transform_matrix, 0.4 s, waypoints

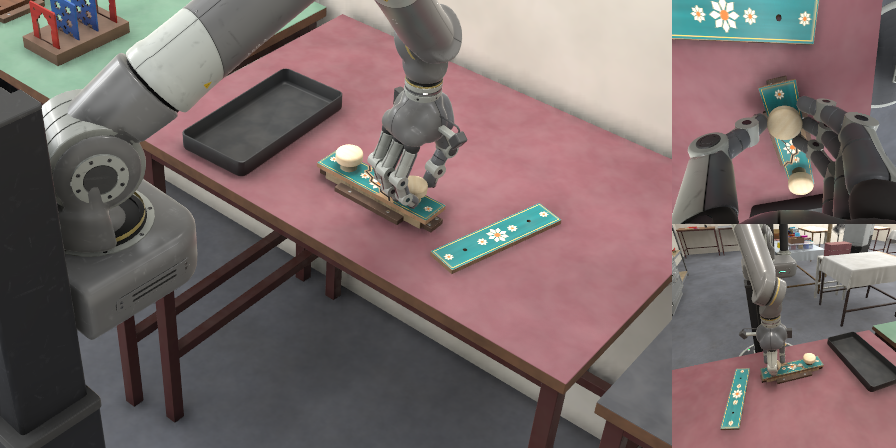R 647 -54 869, 0 0 -100, -97 23 0, 45, tips 0 -34 176, 30 25 177, 0 35 178, -30 24 177. Base. Camera -556 -960 1988, 58 52 -63, 69 -73 3
matrix: -0.226 -0.974 -0.004 0.647 -0.974 0.226 -0.002 -0.054 0.003 0.004 -1.000 0.869; gripper: 0.045; thumb: 0.000 -0.034 0.176; index: 0.030 0.025 0.177; middle: 0.000 0.035 0.178; ring: -0.030 0.024 0.177
base: 0.000 0.000 0.000

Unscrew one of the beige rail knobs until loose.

matrix: -0.657 -0.754 -0.005 0.646 -0.754 0.657 0.001 -0.054 0.003 0.004 -1.000 0.869; gripper: 0.059; thumb: 0.000 -0.043 0.176; index: 0.030 0.036 0.178; middle: 0.000 0.039 0.178; ring: -0.030 0.036 0.178
